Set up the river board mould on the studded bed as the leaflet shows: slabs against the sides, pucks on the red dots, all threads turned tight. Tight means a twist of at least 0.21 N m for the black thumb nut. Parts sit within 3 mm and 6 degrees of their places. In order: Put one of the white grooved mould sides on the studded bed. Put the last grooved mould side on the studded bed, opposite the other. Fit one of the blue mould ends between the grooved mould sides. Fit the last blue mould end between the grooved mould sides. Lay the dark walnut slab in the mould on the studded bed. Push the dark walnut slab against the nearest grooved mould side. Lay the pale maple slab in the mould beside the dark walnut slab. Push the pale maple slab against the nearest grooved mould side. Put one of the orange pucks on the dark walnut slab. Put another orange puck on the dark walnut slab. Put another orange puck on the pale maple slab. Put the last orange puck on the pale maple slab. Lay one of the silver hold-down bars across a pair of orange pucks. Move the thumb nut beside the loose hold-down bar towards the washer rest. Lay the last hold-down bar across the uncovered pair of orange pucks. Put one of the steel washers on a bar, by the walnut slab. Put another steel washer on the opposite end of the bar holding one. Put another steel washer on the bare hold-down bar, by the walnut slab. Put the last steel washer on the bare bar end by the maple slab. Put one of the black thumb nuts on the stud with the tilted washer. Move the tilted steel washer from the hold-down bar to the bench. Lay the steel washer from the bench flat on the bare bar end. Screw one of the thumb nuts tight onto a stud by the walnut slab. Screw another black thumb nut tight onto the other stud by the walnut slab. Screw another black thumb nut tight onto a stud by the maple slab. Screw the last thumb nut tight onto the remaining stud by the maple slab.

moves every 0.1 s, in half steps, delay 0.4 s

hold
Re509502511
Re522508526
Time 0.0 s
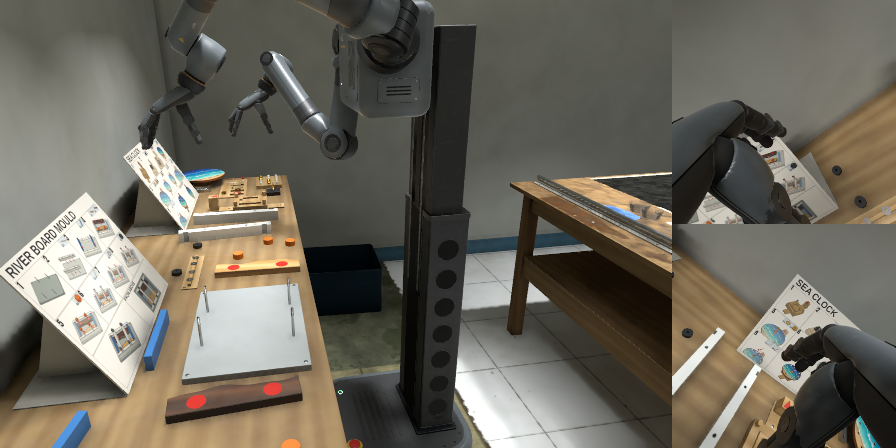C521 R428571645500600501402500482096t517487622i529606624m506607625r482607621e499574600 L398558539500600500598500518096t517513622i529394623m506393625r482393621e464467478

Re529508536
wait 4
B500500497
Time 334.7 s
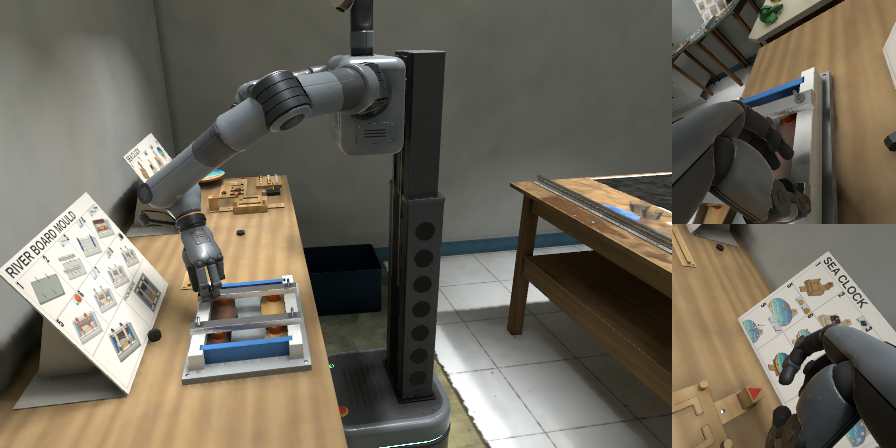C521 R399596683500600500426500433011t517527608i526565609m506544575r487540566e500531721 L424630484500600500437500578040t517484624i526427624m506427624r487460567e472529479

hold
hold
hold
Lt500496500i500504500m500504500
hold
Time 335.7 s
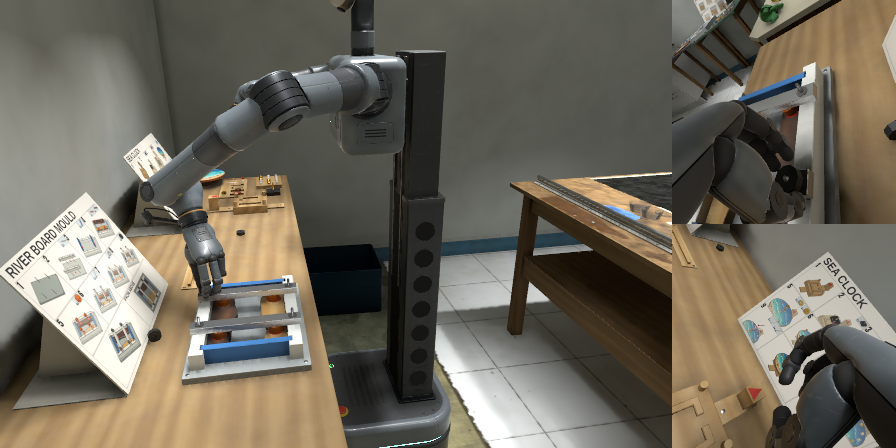C521 R399596682500600500426500432011t517527608i526565609m506544575r487540566e500531721 L423629485500600500437500578029t516477623i526430624m506431624r487460567e471529479

Li500504500m500504500
Li500504500m500499500
Lt500499500i500499500m500499500
Lt502484497i500506498m500506498r500500499
Lt503472492i499512496m500513495r500500497
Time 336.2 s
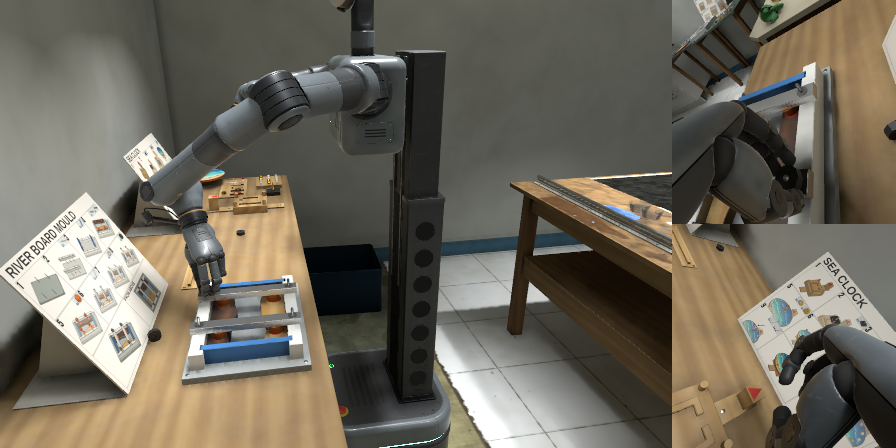C521 R399596682500600500426500432011t517527608i526565609m506544575r487540566e500531721 L423629485500600499437500578023t516476623i525436624m506437624r487460567e471529479

L500500500500504500500t502480495i499509497m500509497
L502500499500512500500t502480494i499510497m500509496r500500497
L502500499500522500500t502476492i499512496m500511495r500500497
L500500500500530500500t502474491i499513496m500512495r500500497
L500500500500534500500i499513495r500500497
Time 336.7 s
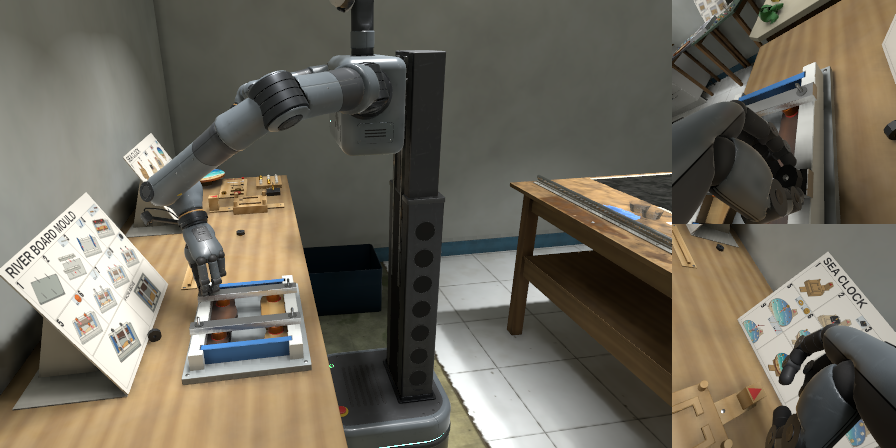C521 R399596682500600500426500432011t517527608i526565609m506544575r487540566e500531721 L423629485500600500438500578018t517473623i525438624m506438624r487460564e471529479

L500498500500536500500r500500497
L502498499500536500500
L501500502500536500500t503473490i499514495m500513494r500499498
L501500502500536500500t502475491i499513495m500512494
L503498501500538500500t503471489i499515495m500514494r500499499e513480494
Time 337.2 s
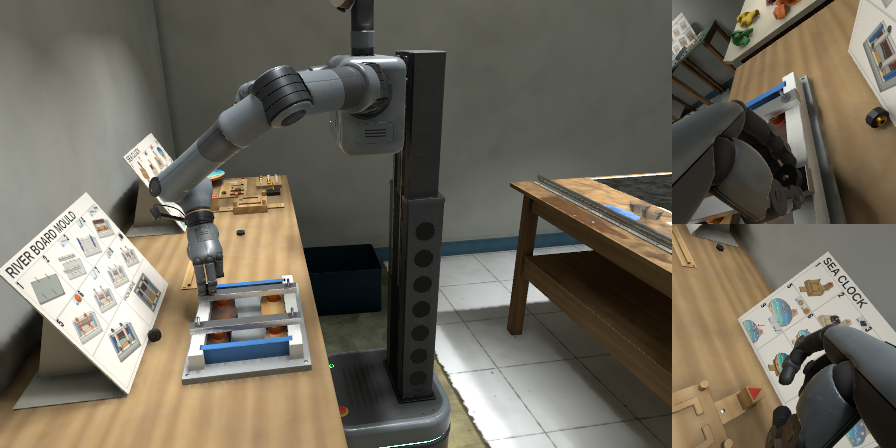C521 R399596682500600500426500432011t517527608i526565609m506544575r487540566e500531721 L423629485500600500462500592018t517473623i525438624m506439624r487460559e473526478

L503498501500538500500t503468486i499517493m500515492r500499499
L503500501500536500500t504464484i498519492m500517491r500499499
L502498499500536500500r500499499
L502498499500536500500
L502498499500536500500t503465484
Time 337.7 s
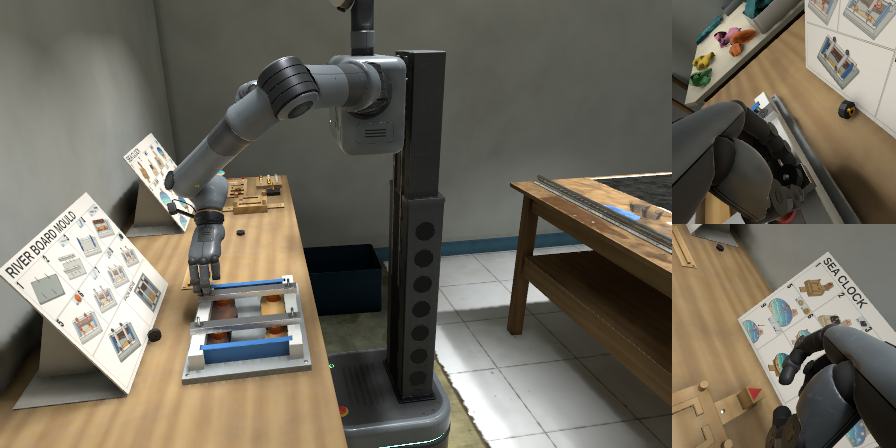C521 R399596682500600500426500432011t517527608i526565609m506544575r487540566e500531721 L423630486500600500496500600017t517472623i525438624m506439624r487458557e477522476

L502498499500536500500
L503498501500536500500
L503498501500536500500
L502498499500538500500
L502498499501538502500
